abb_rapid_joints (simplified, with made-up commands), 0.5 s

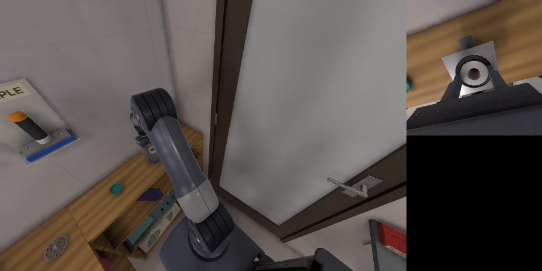R joints 7 46 73 0 61 -15, 577 -62 86, 0 0 -100, 14 -99 0, 57. Torso joints 531. Base. Camera -1 95 700, 50 -51 -70, -71 -70 0
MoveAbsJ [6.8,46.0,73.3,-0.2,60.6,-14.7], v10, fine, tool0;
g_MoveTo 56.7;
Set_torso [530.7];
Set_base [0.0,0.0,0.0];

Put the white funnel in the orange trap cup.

MoveAbsJ [6.9,46.0,73.1,-0.2,60.7,-14.8], v10, fine, tool0;
g_MoveTo 71.7;
Set_base [-0.2,0.1,0.0];
